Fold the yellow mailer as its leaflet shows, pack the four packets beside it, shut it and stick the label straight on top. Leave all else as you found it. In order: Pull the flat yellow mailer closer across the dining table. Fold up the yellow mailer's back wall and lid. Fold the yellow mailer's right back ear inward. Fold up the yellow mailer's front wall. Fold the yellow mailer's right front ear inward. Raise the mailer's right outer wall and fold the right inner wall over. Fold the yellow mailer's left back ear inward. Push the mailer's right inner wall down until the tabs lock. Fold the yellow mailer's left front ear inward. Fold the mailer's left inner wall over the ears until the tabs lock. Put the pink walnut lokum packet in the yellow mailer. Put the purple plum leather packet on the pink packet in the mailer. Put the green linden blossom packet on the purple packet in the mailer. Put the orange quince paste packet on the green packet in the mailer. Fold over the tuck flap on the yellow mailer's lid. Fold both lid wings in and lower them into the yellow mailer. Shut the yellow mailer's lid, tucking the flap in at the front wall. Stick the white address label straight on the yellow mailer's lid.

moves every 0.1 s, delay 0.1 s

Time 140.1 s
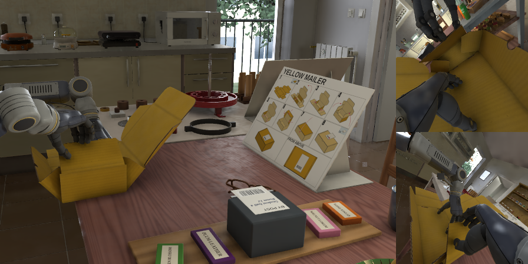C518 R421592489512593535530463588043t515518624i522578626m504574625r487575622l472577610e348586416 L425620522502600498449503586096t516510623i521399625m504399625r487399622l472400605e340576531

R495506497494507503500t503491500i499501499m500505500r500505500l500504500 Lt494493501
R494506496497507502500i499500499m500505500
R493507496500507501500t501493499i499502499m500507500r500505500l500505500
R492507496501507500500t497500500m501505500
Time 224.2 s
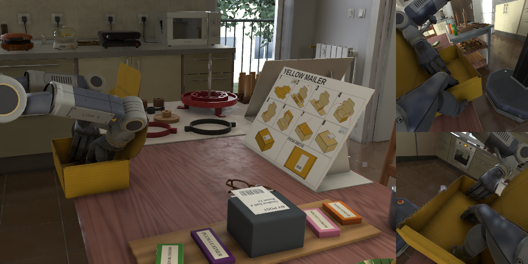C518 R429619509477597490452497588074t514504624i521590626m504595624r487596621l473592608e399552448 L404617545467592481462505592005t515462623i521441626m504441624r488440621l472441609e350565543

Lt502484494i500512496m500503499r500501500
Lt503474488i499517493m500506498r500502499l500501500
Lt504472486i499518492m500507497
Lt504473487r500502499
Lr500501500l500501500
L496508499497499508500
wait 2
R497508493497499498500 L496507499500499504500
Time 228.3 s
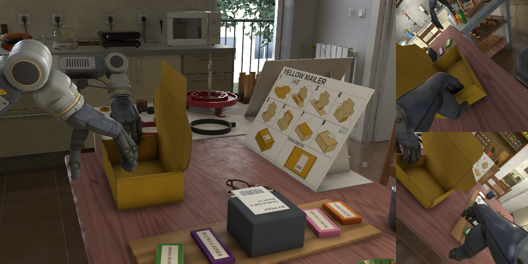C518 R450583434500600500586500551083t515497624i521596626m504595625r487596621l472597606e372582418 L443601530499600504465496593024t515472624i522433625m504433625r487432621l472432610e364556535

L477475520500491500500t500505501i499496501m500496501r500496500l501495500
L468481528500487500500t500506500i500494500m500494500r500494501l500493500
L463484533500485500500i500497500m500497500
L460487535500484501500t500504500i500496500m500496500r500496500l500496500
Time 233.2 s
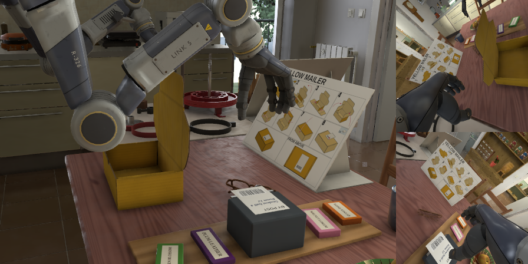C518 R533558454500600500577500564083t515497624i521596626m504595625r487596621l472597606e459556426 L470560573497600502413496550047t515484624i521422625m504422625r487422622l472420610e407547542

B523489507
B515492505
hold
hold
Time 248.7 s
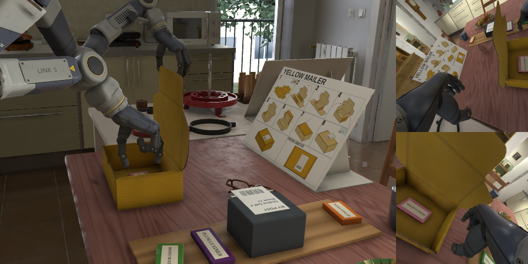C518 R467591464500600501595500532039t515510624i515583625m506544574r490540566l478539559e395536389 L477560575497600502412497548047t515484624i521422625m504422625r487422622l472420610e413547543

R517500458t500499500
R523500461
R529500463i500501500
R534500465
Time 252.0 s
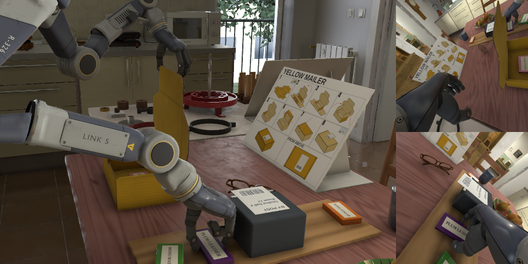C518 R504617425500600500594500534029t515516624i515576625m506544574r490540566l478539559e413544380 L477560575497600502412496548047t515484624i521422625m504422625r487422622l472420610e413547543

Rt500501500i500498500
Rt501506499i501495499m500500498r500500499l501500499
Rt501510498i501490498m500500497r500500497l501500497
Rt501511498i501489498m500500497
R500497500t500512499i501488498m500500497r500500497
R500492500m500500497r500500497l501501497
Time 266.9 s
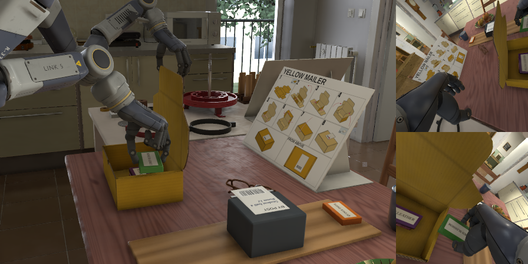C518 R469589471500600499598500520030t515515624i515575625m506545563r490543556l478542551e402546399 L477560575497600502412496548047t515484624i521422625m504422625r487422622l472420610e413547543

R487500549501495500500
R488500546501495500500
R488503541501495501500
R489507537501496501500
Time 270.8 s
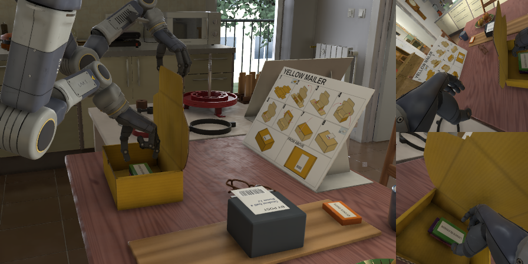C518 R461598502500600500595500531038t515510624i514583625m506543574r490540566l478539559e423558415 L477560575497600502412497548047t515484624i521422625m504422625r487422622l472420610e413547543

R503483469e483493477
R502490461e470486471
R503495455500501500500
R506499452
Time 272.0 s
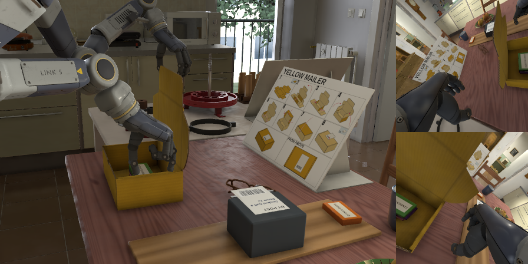C518 R477591455499600501596500528039t515509624i514584625m506543574r490540566l478539559e401541388 L477560575497600502412497548047t515484624i521422625m504422625r487422622l472420610e413547543

R543500493t500499500i500501500
R545499496
R545499497499501500500
R546499499i501501500
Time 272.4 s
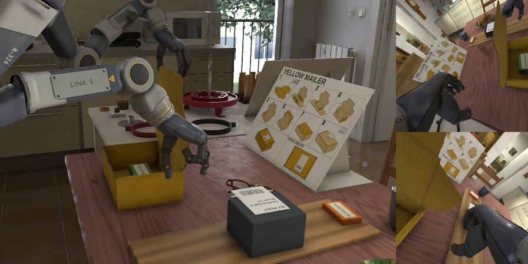C518 R496591453500600500596500527040t515509624i514584625m506543574r490540566l478539559e412551397 L477560575497600502412496548047t515484624i521422625m504422625r487422622l472420610e413547543

R548500500500501500500
R550500501
R551499502500501499500t500499500i500501500
R552499503500502499500
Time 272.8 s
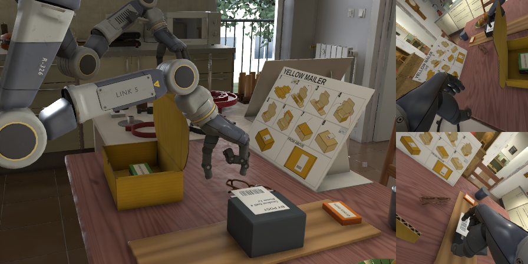C518 R518591453499600500597501526041t515509624i515585625m506543574r490540566l478539559e429559410 L477560575497600502412496548047t515484624i521422625m504422625r487422622l472420610e413547543

R552499504
R552499504
R552499504
R551499505500501499500
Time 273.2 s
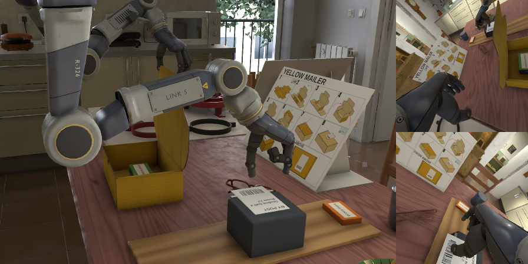C518 R542591455499600500597501524042t515508624i515586625m506543574r490540566l478539559e449560421 L477560575497600502412496548047t515484624i521422625m504422625r487422622l472420610e413547543

R550499505t500499500i500501500
R548499504500501499500
R545499503
R542503502500501499500
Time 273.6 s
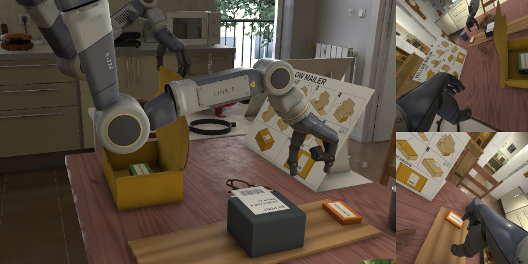C518 R564591457499600500597501523043t515507624i515587625m506543574r490540566l478539559e468555429 L477560575497600502412496548047t515484624i521422625m504422625r487422622l472420610e413547543

R537509502
R527521501500501499500
R515533500
R505528500
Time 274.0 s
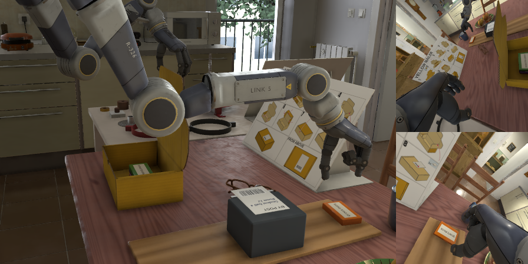C518 R579598458499600500598501522043t515507624i515587625m506543574r490540566l478539559e479550431 L477560575497600502412496548047t515484624i521422625m504422625r487422622l472420610e413547543

R500512500
hold
hold
hold
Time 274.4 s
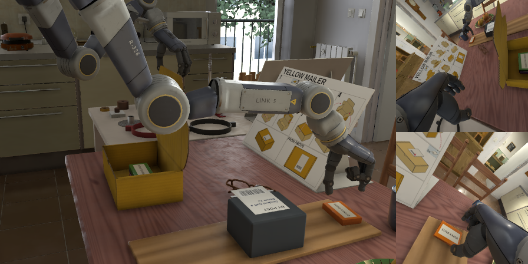C518 R580603458500600500598500522043t515507624i515587625m506543574r490540566l478539559e479550431 L477560575497600502412496548047t515484624i521422625m504422625r487422622l472420610e413547543

hold
hold
R498500500
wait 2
R499513500
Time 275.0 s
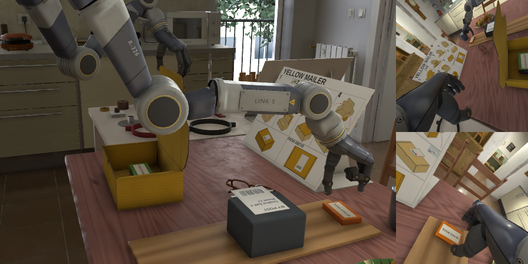C518 R579603459500600500598500522043t515507624i515587625m506543574r490540566l478539559e478550431 L477560575497600502412496548047t515484624i521422625m504422625r487422622l472420610e413547543

R498526501
R498527501
R499522501
R499516500
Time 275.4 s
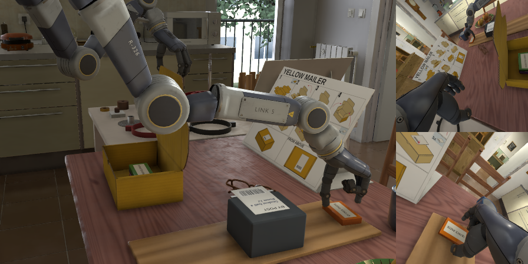C518 R579613459500600500598500522043t515507624i515587625m506543574r490540566l478539559e480550432 L477560575497600502412496548047t515484624i521422625m504422625r487422622l472420610e413547543

R499509499
R499503499
hold
hold
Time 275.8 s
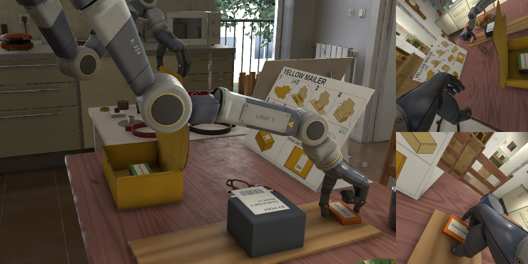C518 R579617459500600500598500522043t515507624i515587625m506543574r490540566l478539559e480549432 L477560575497600502412496548047t515484624i521422625m504422625r487422622l472420610e413547543

Rt500504500i500495500
hold
Rt500504500
Rt500504500i500495500
Ri500495500
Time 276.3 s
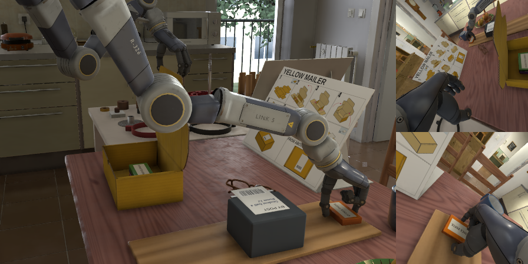C518 R579617459500600500598500522037t515511624i515582625m506543574r490540566l478539559e480549432 L477560575497600502412496548047t515484624i521422625m504422625r487422622l472420610e413547543

Rt500503500i500495500
Rt500503500i500495500
Rt500504500i500495500
Rt500504500i500495500
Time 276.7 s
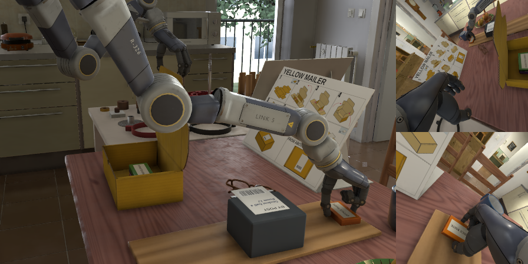C518 R579617459500600500598500522031t515514625i515576626m506543574r490540566l478539559e480549432 L477560575497600502412496548047t515484624i521422625m504422625r487422622l472420610e413547543

Rt500502500i500497500
Rt501507499i501493499m500500498r500500498l500500499
Rt501511499i501489498m500500497r500500497l501500497
R499497500m500500497
R499492500t501513498i501487497m500500497r500500497l501501497
R499484499i501487498m500500497r500500497l501501497
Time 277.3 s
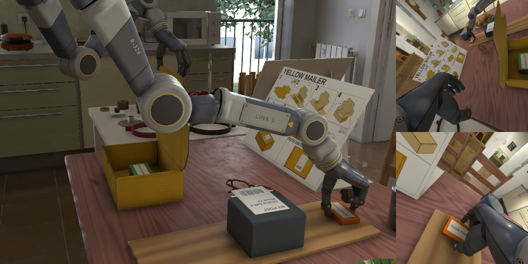C518 R579616459500600500598500522028t515516625i515574625m506543571r490540563l479539557e480550432 L477560575497600502412496548047t515484624i521422625m504422625r487422622l472420610e413547543

R499476499m500500497
R499470500m500500497r500500497l500500498
R499467500m500500497l500500498
R499474499m500500497r500501497l500500498
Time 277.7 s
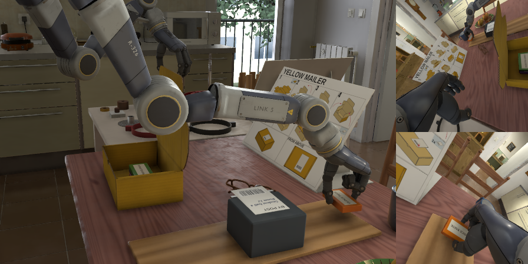C518 R579606459500600500598500522028t515516624i515574626m506543567r490540560l479540554e478551431 L477560575497600502412496548047t515484624i521422625m504422625r487422622l472420610e413547543

R499487499
Rm500501498l500501498
Rm500501498r499501498
hold
R498490499
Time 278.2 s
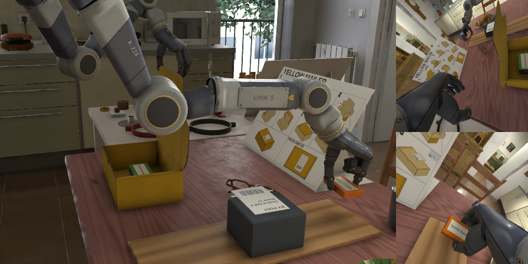C518 R579601459500600500598500522028t515516624i515574626m506544564r490541557l479541551e478550431 L477560575497600502412496548047t515484624i521422625m504422625r487422622l472420610e413547543

R494472499t500512498m500501499r500502499l500501500
R483467499
R471476498
R461488496
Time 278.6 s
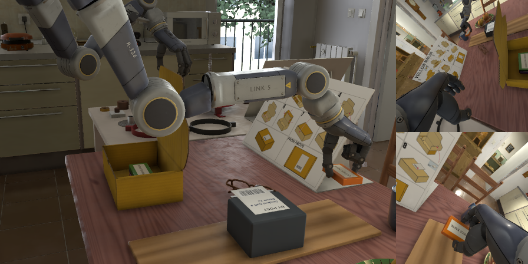C518 R574591459501600500598499522029t515516624i515574626m506545563r490543556l478542551e473553430 L477560575497600502412496548047t515484624i521422625m504422625r487422622l472420610e413547543

R455495496500499501500
R451499495
R449500495500499500500
R447501494500499500500
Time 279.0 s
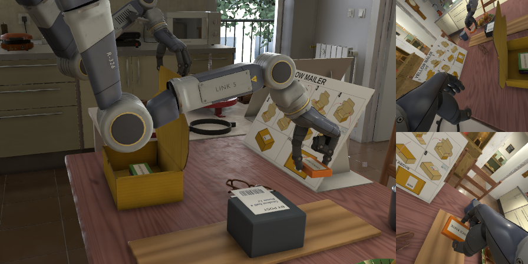C518 R554588457500600500597500523029t515516624i515574626m506545562r490543556l478542551e455559424 L477560575497600502412496548047t515484624i521422625m504422625r487422622l472420610e413547543

R445501493500499501500
R445500493500499501500
R445500494
R445501495500499501500
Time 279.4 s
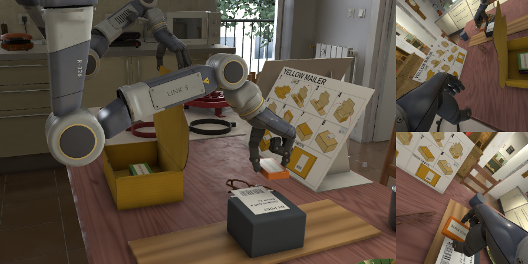C518 R531588455501600500597499524029t515516624i515574626m506545562r490543556l478542551e435560414 L477560575497600502412496548047t515484624i521422625m504422625r487422622l472420610e413547543

R445501495
R446500496500499500500
R447500497500499500500
R450500498500498501500
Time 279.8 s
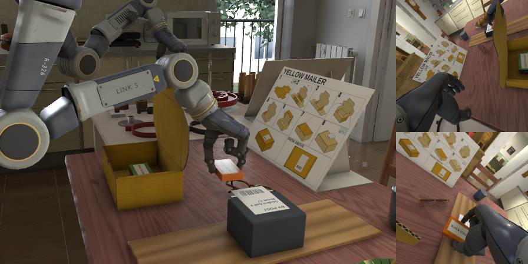C518 R507589453501600500597499525029t515516624i515574626m506545562r490543556l478542551e417554400 L477560575497600502412496548047t515484624i521422625m504422625r487422622l472420610e413547543

R453500500
R454500502
R453500504500499500500
R456500507
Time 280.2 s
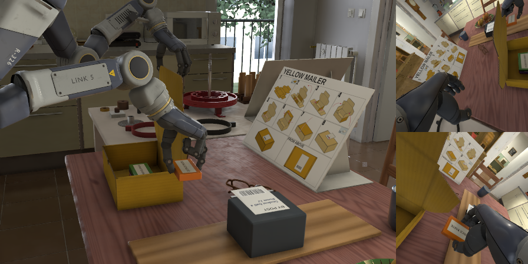C518 R486589454500600500596500527029t515516624i515574626m506545562r490543556l478542551e404543388 L477560575497600502412496548047t515484624i521422625m504422625r487422622l472420610e413547543

R462500512
R470500518500499501500
R477500525
R481500532500499500500
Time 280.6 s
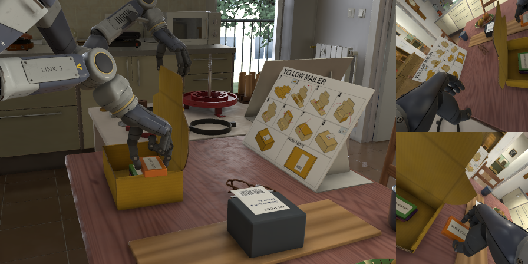C518 R470589460500600500596500528029t515516624i515574626m506545562r490543556l478542551e402541387 L477560575497600502412496548047t515484624i521422625m504422625r487422622l472420610e413547543

R482500537500499500500
R485500542
R489500547501499501500
R492500543
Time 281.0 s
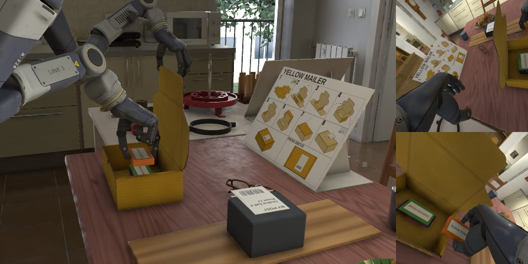C518 R463589478500600500596500529029t515516624i515574626m506545562r490543556l478542551e413552399 L477560575497600502412496548047t515484624i521422625m504422625r487422622l472420610e413547543

R495500532500499500500
R497500524
R497500523501499501500
R497503521501499501500
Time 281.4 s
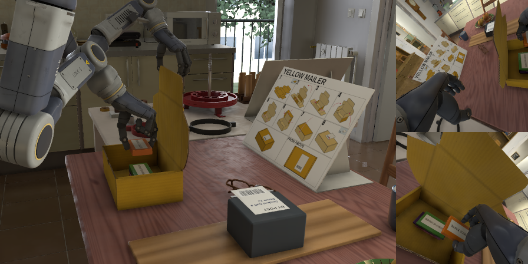C518 R462589493500600500595500530029t515516624i515574626m506545562r490543556l478542551e432560409 L477560575497600502412496548047t515484624i521422625m504422625r487422622l472420610e413547543

R498509517500499500500e583502525
R499512516
R496514519
R496527514
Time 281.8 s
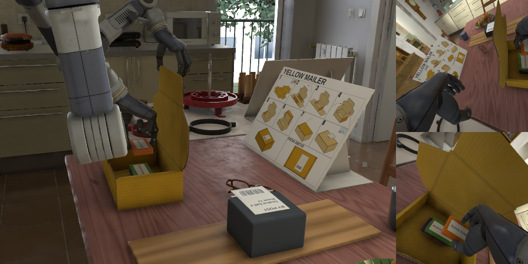C518 R462593501501600500595499531029t515516624i515574626m506545562r490543556l478542551e458559420 L477560575497600502412496548047t515484624i521422625m504422625r487422622l472420610e413547543

R497535509
R498531504
R500521500
R500512499
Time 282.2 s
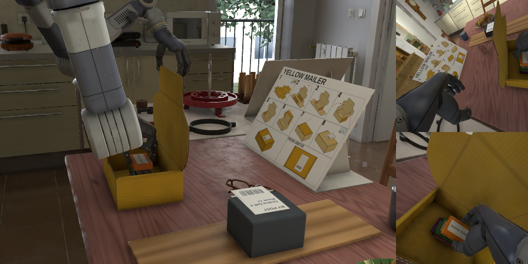C518 R461607505500600500595500531029t515516624i515574626m506545562r490543556l478542551e458559421 L477560575497600502412497548047t515484624i521422625m504422625r487422622l472420610e413547543

R499505499
hold
Rt499508499i501492498
Rt500502500i500498500
Rt500499500i500501500
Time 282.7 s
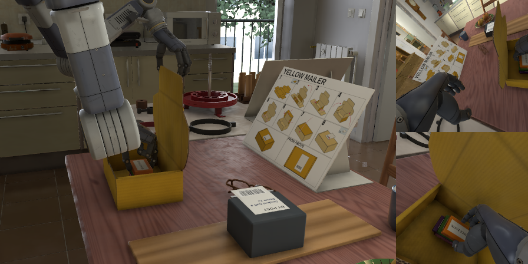C518 R461609505500600500595500531031t514515624i514575626m506545562r490543556l478542551e458559421 L477560575497600502412496548047t515484624i521422625m504422625r487422622l472420610e413547543

Rt500497500i500502500
Rt500496500i500503500
Rt500495500i500507500m500500501r500499501l500500501
R500500499t501497500m500499505r500498504l501498503
Rt501500500i501504500m500498507l501497504
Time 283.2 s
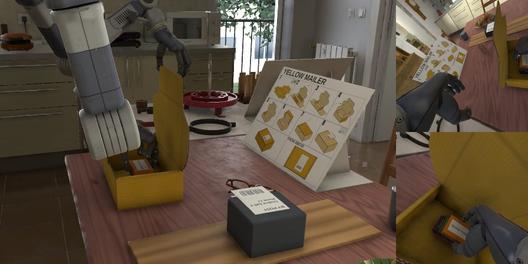C518 R461609505500600500595500531038t514510624i514581626m506545564r490542557l478541552e458559421 L477560575497600502412496548047t515484624i521422625m504422625r487422622l472420610e413547543

Rm500498507r500498506l501497504
Rm500499507r500500504l500499505
Rr500500504
Rr500500503
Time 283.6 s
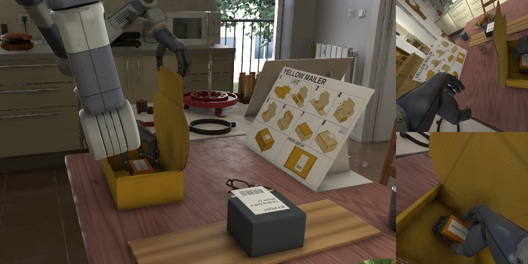C518 R461609505500600500595500531036t515511624i515582626m506543573r490541563l478539558e458559421 L477560575497600502412496548047t515484624i521422625m504422625r487422622l472420610e413547543

Rl501500502
Rr500500502
Rm500500501
R500499498r500500501
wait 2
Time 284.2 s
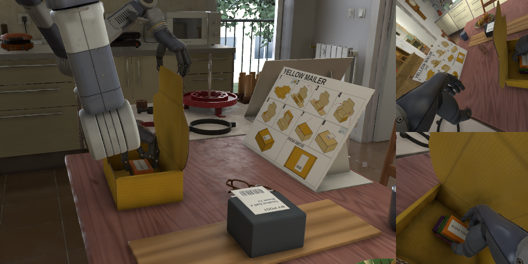C518 R461609505500600500595500531036t515511624i515582626m506543574r490541566l479539560e457559420 L477560575497600502412496548047t515484624i521422625m504422625r487422622l472420610e413547543

R500487499e505499502
R499473498500499499500t500501500i500499500e506499502
R498462497500497499500t500505500i500495500m500500498r500500499l500501499e505499502
R497455496501496498500t500501500i499500500m500501500r500499500l500501500e507498503
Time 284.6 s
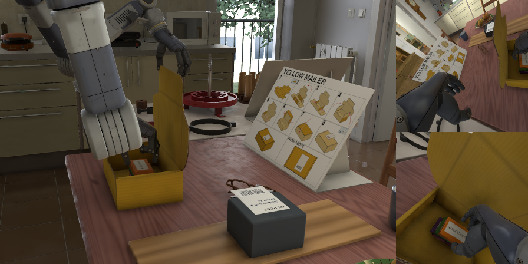C518 R461601504501600500595499532036t515512624i515582626m506543574r490541566l479539560e459559421 L477560575497600502412496548047t515484624i521422625m504422625r487422622l472420610e413547543

R497450495501495497500i499500500e511497507
R497448494501495497500i500501500m500500501r500500501l500500501e514496513
R497448494501495497500e517494518
R497449495501495497500t500501500i501499500
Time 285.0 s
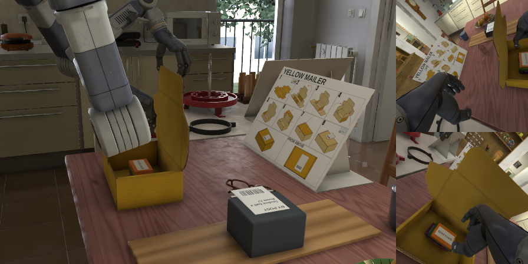C518 R459579503505600502592495539035t515513624i515581626m506544574r490540566l479539560e465557426 L477560575497600502412496548047t515484624i521422625m504422625r487422622l472420610e413547543

R497458496501495498500t500501500
R498470497501497498500e491501510
R499485498500499499500e482505502
R499496498
